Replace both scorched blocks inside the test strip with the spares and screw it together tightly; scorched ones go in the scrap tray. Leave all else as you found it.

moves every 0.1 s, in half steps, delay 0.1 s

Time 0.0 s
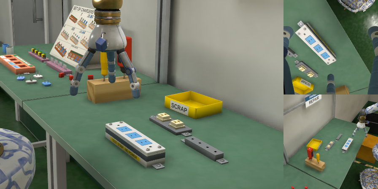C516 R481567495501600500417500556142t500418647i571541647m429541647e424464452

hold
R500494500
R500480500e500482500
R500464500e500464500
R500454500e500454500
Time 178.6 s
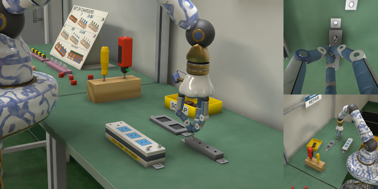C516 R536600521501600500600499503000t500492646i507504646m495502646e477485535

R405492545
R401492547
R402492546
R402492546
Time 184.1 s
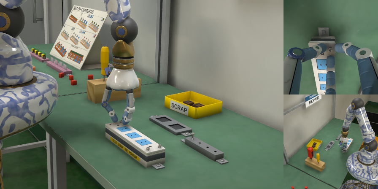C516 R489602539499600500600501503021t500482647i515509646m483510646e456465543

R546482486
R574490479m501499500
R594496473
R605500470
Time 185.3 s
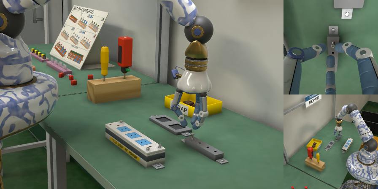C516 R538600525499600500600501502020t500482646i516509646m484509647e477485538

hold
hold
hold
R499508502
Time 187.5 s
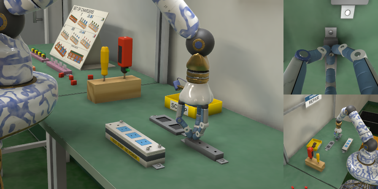C516 R539607524500600500600500502003t500492646i509505646m492505646e480489537

R500490500t500505498i493496496m507497496
R500482500
R499474502
R495470504t500505497i492496496
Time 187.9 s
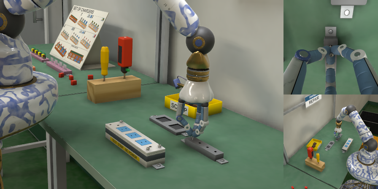C516 R539605525500600500600500502000t500493645i508504645m493504645e479488537

R475476510
R451486519i492495495m507496496
R429490527t500505497
R415490532t500506497m508496495
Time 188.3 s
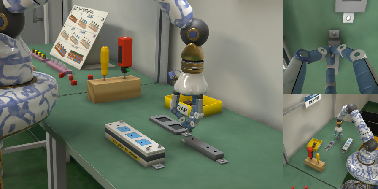C516 R533601527501600500600500502000t500493645i507504646m493504645e475482539

R408492535t500507497i490495494m509495495
R407492537t500508496i489494493m510495494
R407492537
R409492534
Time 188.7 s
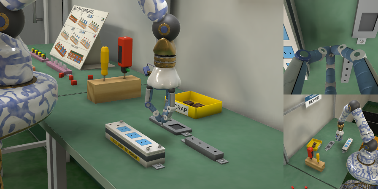C516 R515599534501600500600499502000t500493645i507504645m493504645e465472542

R418492530
R432494527
R448496520
R463496515
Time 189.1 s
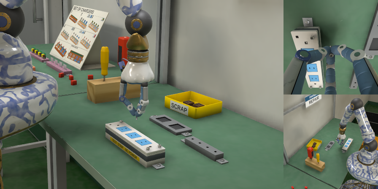C516 R498598541501600500600499502000t500494645i507504645m493504645e456465545

R479498508
hold
hold
hold
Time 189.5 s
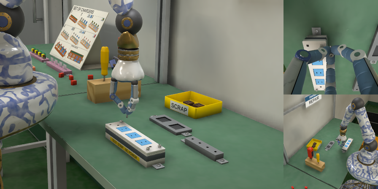C516 R492597543501600500600499502000t500494645i507504645m493504645e453463546

R478500486
R456500473
R447500468
R454502472
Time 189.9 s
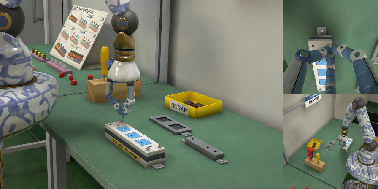C516 R488597540500600500600500502000t500494645i507504645m493504645e451462544

R469506479
R485508486
R495506492
hold
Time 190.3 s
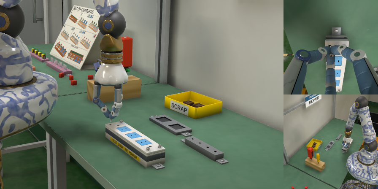C516 R481598535500600500600500502000t500494645i507504645m493504645e450461541

hold
R500500500
hold
R500502500
R498504499
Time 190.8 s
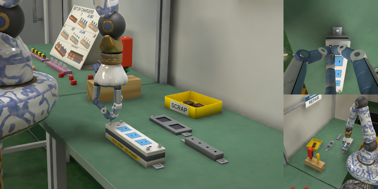C516 R481599535500600500600500502000t500494645i507504645m493504645e450461541

hold
R501504498
hold
R501502498
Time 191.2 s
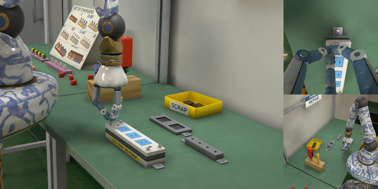C516 R481600535500600500600500502000t500494645i507504645m493504645e451461540

R500504500
R500506500
hold
hold
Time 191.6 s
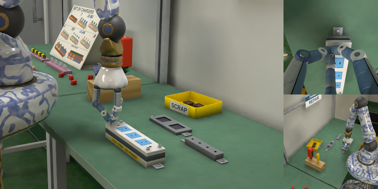C516 R481601535500600500600500502000t500494645i507504645m493504645e452462540

hold
R497508501
R497516501
R497514501
hold
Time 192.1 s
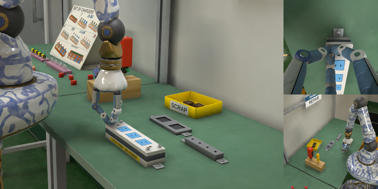C516 R481603535500600500600500502000t500494645i507504645m493504645e454463540

hold
hold
Rt500504498i495496497m505498498
Rt500501500i499500500m501500500
Rt500499500i501500500m499500500
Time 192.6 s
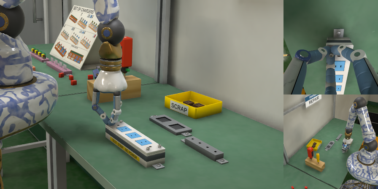C516 R481603535500600500600500502000t500494645i507504645m493504645e454463540

R500500500t500498500i501501500m498501500
Rt500498500i502501500
Rt500497500i503501500m498502500
Rt500489500i509505500m491505500
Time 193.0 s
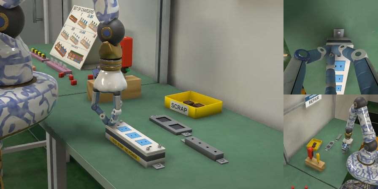C516 R481603535500600500600500502003t500491645i509505645m491505645e454463540

Rt500480501i516509501m486508501
Rt500473500i517511501m483510501
Rt500479500i519512501m481511501
Rt500484500i520512500m478513500
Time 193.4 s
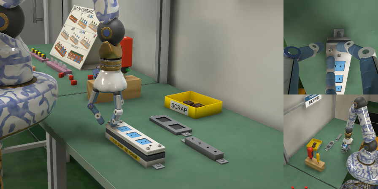C516 R481603535500600500600500502033t500473646i521512646m481511645e454463540

Rt500487501i524514500m474515500
Rt500485501i521512500m472517498
Rt500483500i515509500m470518496
Rt500482500i512507500m471517494
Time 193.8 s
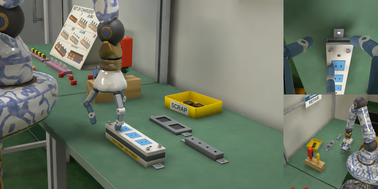C516 R480603535500600500600500502086t500452647i545526646m455526646e454463540

Rt500482500i512507500m487508499
Ri509505500m500500503
Rm507496505
Rm507496503
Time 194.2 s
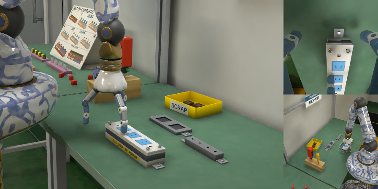C516 R481603535500600500600500502129t500431647i560535646m431540643e454463540

hold
Rm504498501
Rm504497501
Rm504497502
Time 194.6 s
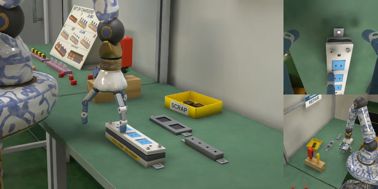C516 R481603535501600499600499502128t500429647i561536646m436537645e454463540

Rm505497502
R499496502m505497502
R499482502m506496502
R500476504503496502500
